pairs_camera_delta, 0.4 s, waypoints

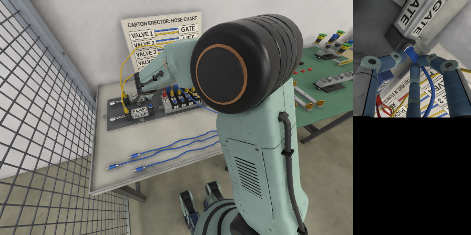R -164 -151 696, -22 -12 97, -33 -92 -19, 17, tips 0 -18 147, 9 14 146, -10 12 146. Base. Head -17 53. Camera 553, 0 -60 -80

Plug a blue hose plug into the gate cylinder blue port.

position x=-1 y=-1 z=+4 rotation rx=-1.2 ry=+0.4 rz=-0.3 grip=-17 index index_x=-10 index_y=-13 index_z=-6 middle middle_x=+12 middle_y=-11 middle_z=-6 | base forward=+0 left=+0 turn_left=+0.0
